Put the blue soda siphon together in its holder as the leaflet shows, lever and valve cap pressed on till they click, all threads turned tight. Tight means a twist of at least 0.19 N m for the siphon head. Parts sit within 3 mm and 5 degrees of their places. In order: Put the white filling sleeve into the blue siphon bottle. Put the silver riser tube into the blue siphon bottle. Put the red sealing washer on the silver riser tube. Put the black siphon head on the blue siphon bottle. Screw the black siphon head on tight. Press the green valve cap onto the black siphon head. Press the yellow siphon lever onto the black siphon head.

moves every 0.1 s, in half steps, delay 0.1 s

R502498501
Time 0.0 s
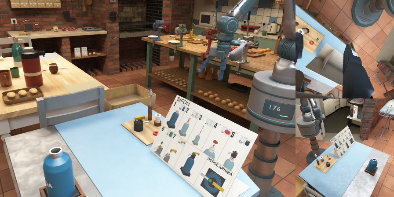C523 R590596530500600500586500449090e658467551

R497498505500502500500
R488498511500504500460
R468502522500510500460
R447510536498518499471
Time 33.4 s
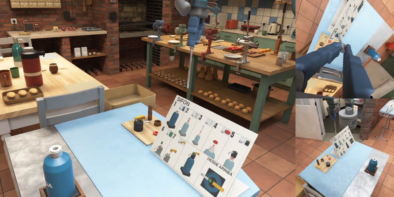C523 R542548486490599488439485422010e620503434

B556509494
B560510493
B563510493
B566510492
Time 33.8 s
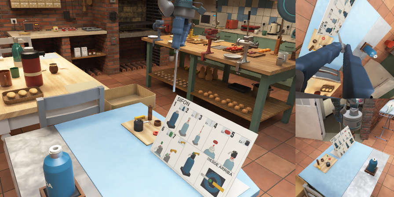C523 R525548474490599488438485423010e603503421

B569511492
B571511492
B572511492
B572511492
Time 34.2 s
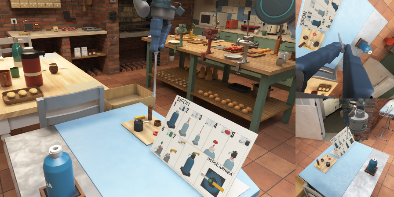C523 R504548459490599488436485425010e580503404

B573512491
B573512491
B572511492
B571511492
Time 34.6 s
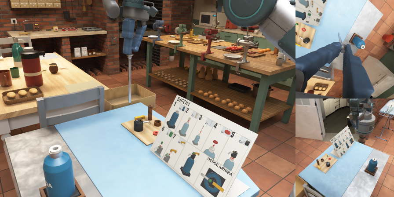C523 R481548444490599489434485427010e556503388

B569511492
B567510492
B564510493
B560509493
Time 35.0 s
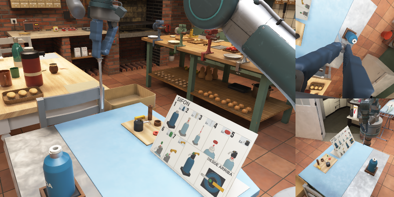C523 R459548430490599489432485428010e533503372

B556509493
B552508494
B548508495
B543507495
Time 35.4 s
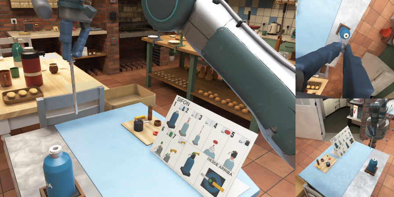C523 R440548420489599489431485430010e513503360

R505498497 B537506495
B531505496
B526504497
B520503498
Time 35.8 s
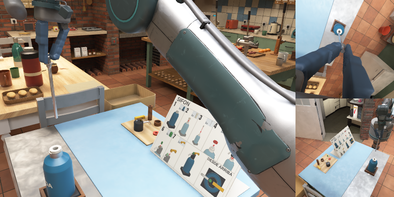C523 R428549412489599489430485430010e500502352

B514502499
B507501499
hold
hold
